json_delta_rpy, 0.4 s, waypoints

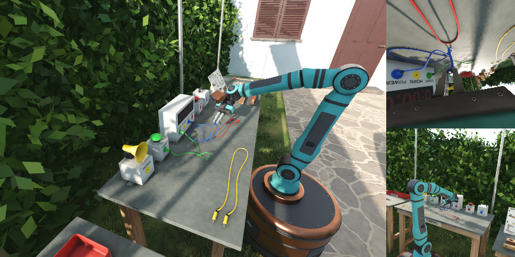R 543 105 99, 24 74 -63, -95 31 0, 11. Camera 291 1038 618, 34 -79 -51, -91 -41 1

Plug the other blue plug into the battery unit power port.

{"arm": {"position": {"x": 42.9, "y": -161.7, "z": -3.2}, "rotation": {"roll": -0.6, "pitch": -0.3, "yaw": -27.2}, "grip": 0.00}}
